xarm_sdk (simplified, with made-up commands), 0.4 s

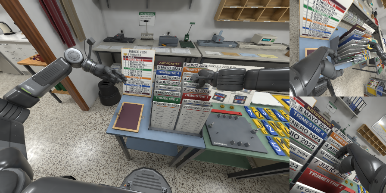R 541 -220 261, 33 0 -94, 94 -1 33, 14, tips 15 32 124, 23 61 125, 6 61 125, -10 40 66, -22 39 60. L 456 182 309, -41 -87 -29, -80 19 58, 33, tips 15 -23 124, 24 -70 125, 6 -71 125, -10 -40 66, -21 -39 60. Base. Head 8 45. Camera 73 12 600, 70 10 -71, 14 -99 0
right.set_servo_cartesian([541.3, -220.4, 260.5, 160.7, 0.1, 89.3])
right.set_gripper_position(123)
right.move_thumb(15.0, 32.4, 124.4)
right.move_index(23.4, 61.3, 124.9)
right.move_middle(6.0, 61.4, 125.1)
right.move_ring(-9.8, 40.4, 66.2)
right.move_little(-21.7, 39.2, 59.7)
left.set_servo_cartesian([456.0, 181.9, 309.4, 116.3, -50.0, -46.1])
left.set_gripper_position(288)
left.move_thumb(15.0, -23.0, 124.4)
left.move_index(23.5, -70.4, 125.2)
left.move_middle(6.1, -70.7, 124.9)
left.move_ring(-10.1, -40.5, 66.3)
left.move_little(-21.1, -39.3, 59.7)
base.move(0.0, 0.0, 0.0)
head.move(8.1, 45.0)

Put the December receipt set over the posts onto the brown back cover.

right.set_servo_cartesian([539.8, -220.6, 259.6, 164.8, 0.4, 89.4])
right.set_gripper_position(46)
right.move_thumb(15.1, 38.5, 124.4)
right.move_index(23.4, 58.3, 124.9)
right.move_middle(6.0, 57.4, 125.1)
right.move_ring(-9.9, 40.1, 66.5)
right.move_little(-21.4, 39.2, 60.1)
left.set_servo_cartesian([456.3, 182.0, 309.3, 116.3, -50.0, -46.1])
left.set_gripper_position(290)
left.move_thumb(15.1, -22.9, 123.7)
left.move_index(23.4, -70.5, 125.2)
left.move_middle(6.0, -70.8, 124.9)
left.move_ring(-10.2, -40.5, 66.4)
left.move_little(-21.4, -39.5, 59.1)
base.move(-0.1, 0.2, 0.0)
